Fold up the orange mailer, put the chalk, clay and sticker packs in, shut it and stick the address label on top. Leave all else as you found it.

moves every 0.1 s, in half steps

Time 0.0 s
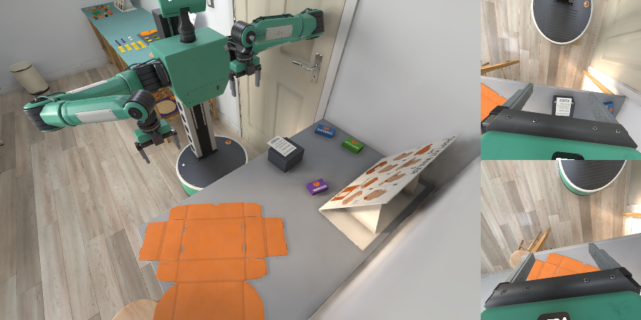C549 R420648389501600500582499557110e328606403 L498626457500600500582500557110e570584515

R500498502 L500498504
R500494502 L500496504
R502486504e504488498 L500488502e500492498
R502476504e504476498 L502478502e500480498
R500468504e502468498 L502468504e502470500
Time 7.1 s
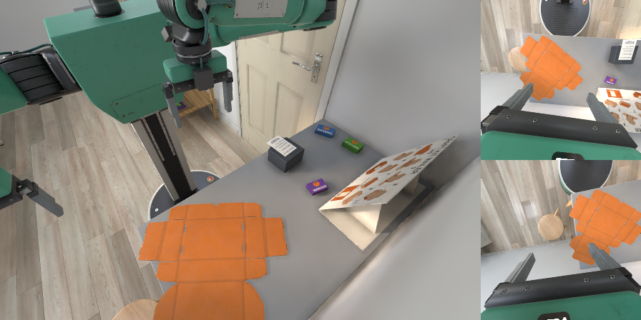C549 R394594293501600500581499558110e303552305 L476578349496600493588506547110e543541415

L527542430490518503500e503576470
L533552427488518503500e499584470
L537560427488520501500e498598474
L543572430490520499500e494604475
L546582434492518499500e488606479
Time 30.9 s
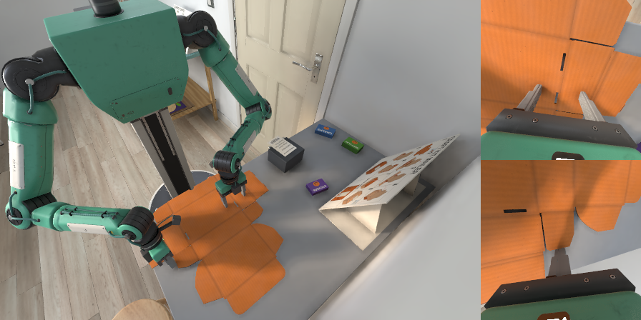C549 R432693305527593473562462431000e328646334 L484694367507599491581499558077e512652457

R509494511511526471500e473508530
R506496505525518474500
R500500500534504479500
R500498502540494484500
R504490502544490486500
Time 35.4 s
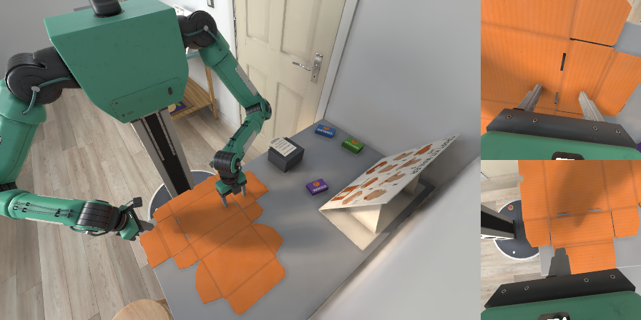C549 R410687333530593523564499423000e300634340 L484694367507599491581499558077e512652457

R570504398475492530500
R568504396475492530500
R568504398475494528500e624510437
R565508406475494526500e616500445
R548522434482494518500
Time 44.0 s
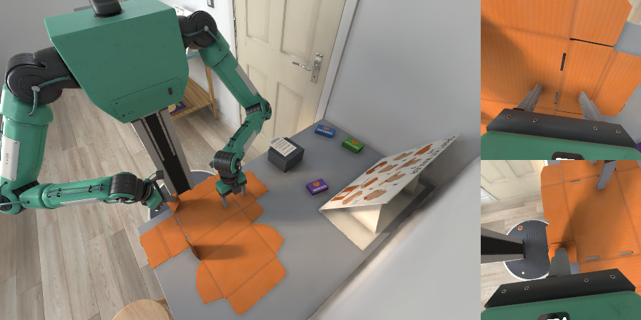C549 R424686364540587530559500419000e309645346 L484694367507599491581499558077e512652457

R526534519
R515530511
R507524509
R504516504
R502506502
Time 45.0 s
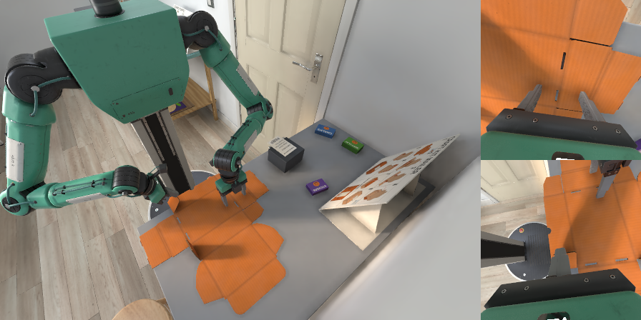C549 R426679366540587529559500419000e313647347 L484692367507599491581500558076e513651457

L500492502
hold
hold
hold
hold
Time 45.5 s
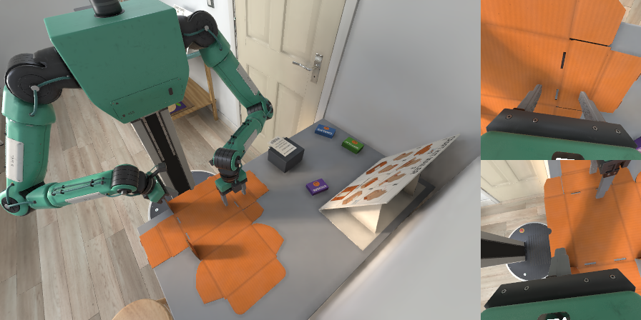C549 R426678366540587530559500419000e313647346 L485691367507599491581500558076e513651457

L498500502
R498500504 L498502502
hold
hold
hold
R505496484486478503540 L512484497500490500460
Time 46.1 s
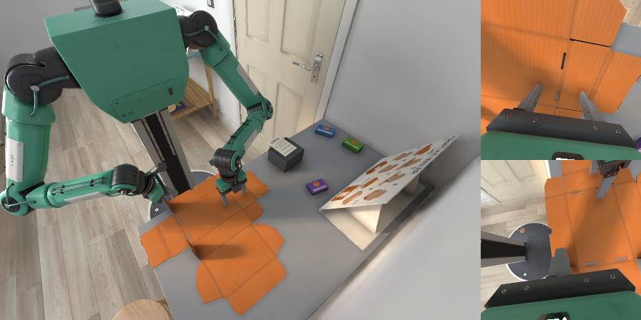C549 R426678366540587530559500419000e313647346 L484692367507599491581500558076e513651457

R513492469472456503540 L525470494500476502460
R520490462467448505540e561488431 L535476491500462504460
R518490462467448505540e561484433 L539490494501450506460
R518490462467448505536e558482441 L541496496501442506500
R516490463467448505500 L540498498502438504500
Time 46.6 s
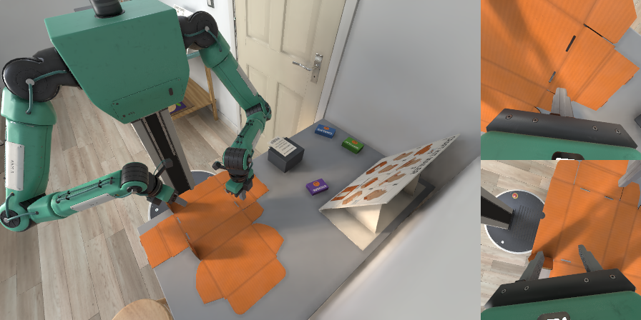C549 R431676356525595518589485457076e328644330 L494687365506600494553502585000e511653456

R516492461467448505500 L542502498502438504500
R516496459469446505500 L545502496501438506500
R514508459473446508500 L543502494499436506500
R510520459477444508500 L543502496502436504500
R506530460479442510500 L543500496502438504500e481508484
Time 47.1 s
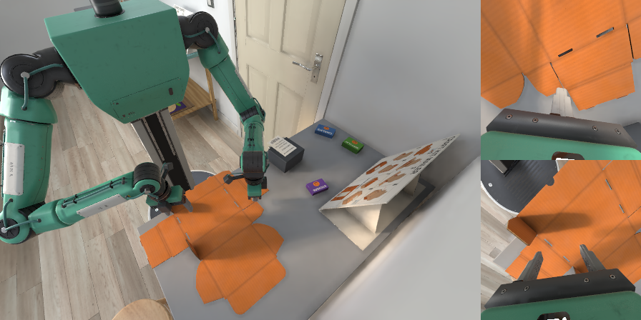C549 R435677344514599503598486512076e338637319 L506688363503600498495502600000e503656453

R504534460481444510500 L541502496502440504500e484506482
R506538458481444510500 L531512495500452504500e481508486
R506540460483446510500 L518522496500466502500e483508490
R504546474487462507500 L510526497500478502500
R501550490494484501500 L506522499500488500500
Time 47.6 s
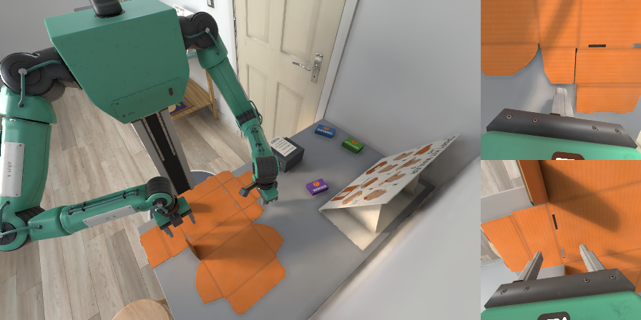C549 R436689334506600492582499557076e343632313 L513692362500600500456500590000e499658451

R498542498498494500500 L500516500500494500500
R500526500 L498510500
R500520500e504500500 L500506500
R500526500 L500506500
R500528500500502498500
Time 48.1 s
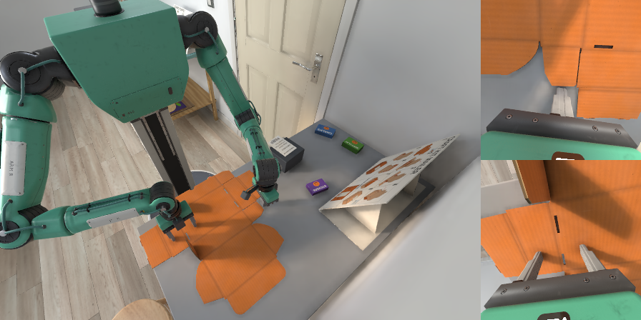C549 R436694334506599491580501560076e344633314 L513695362500600500453500589000e498658451

hold
hold
L498504498
L496504496500502500500
L495504493
L491502491
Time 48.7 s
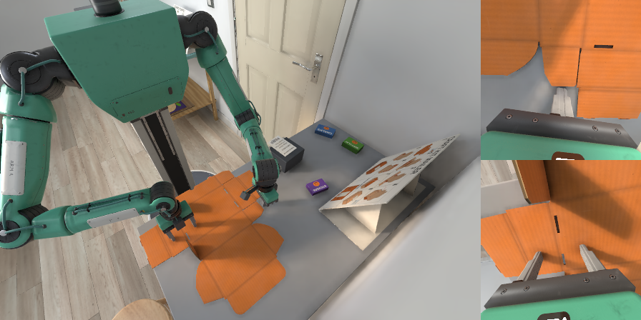C549 R436694334506599491580501560076e344633314 L513695362500600500454500589000e498658450

L489502491
L489502493496500500500
L490498495486500495500
L490496495475500492500
L490492495469500487500
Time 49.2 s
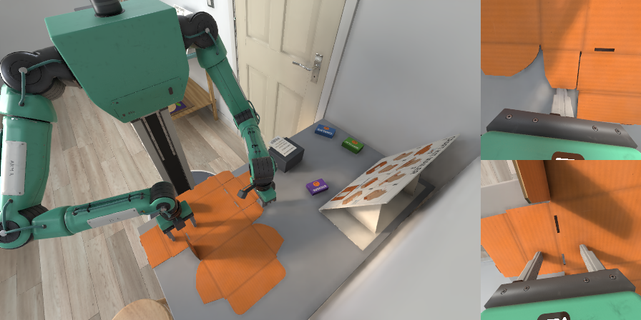C549 R436694334505599491580501560076e344633314 L512695361505599492454510588000e496660454

L490490495467502487500
L490490495465502489500e486506563
L491490493465498493500e482504563
L488492495469484505500
L486494495476474520500
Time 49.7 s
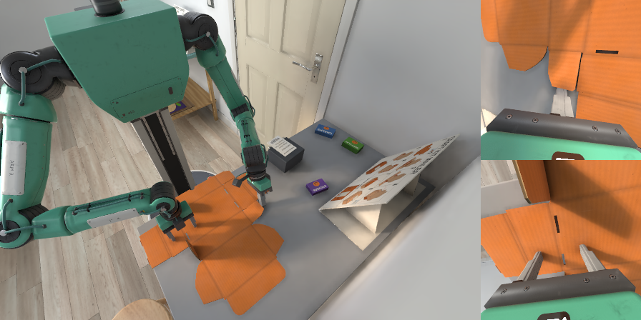C549 R436694334506599491581501559076e344633314 L512693361516592464451539578000e491661469

L487496493483482533500
L489498493490498541500
L489496493496508546500
R500528500500500498500 L489492493502512546500
L487484491504520543500
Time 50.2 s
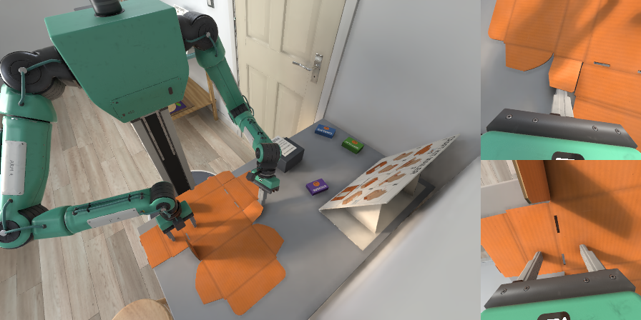C549 R436694333506599491581501559076e344633314 L510692360484590459436523574000e490662468

L483476486507524537500
L477468484513516529500
L470462481516506520500
L462464476511502509500
L457470470
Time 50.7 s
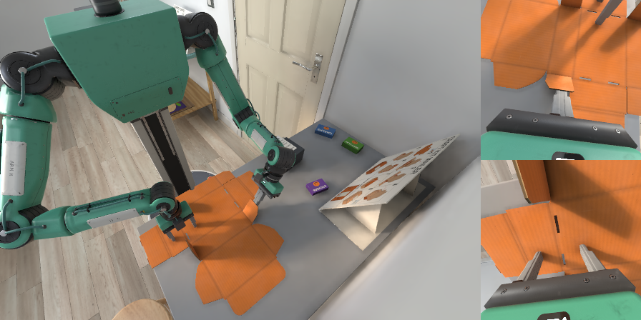C549 R436694333505599491581501559076e344633314 L503684355459586470442501582000e495660455

L453484467
L451496465
L451512465e482504474
L457524468
L466532475
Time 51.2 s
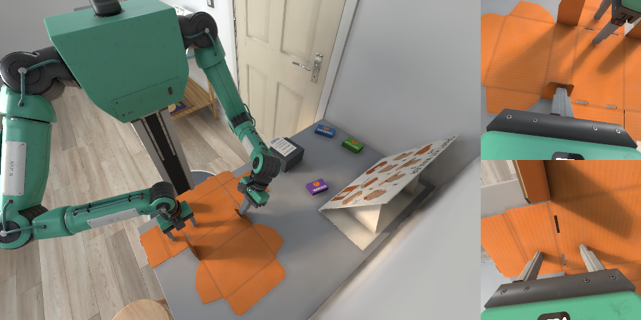C549 R436694333506599491581501559076e344633314 L490685346459587471442501582000e490661448

L474534481
L483530488
L493522493
L496516498
L498506498
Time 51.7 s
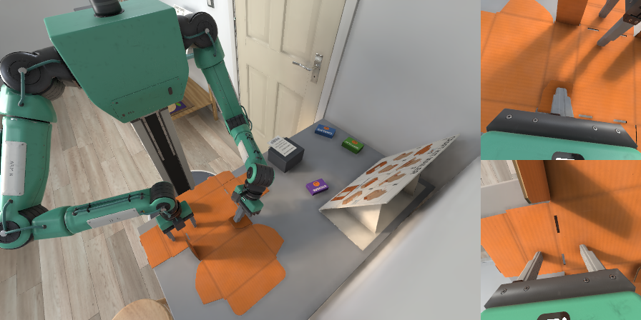C549 R436694333506599491581501559076e344633314 L486692343459586470442501582000e487662447

L502472502
L503438510
L502436544
L500452584
L497476612502500502500
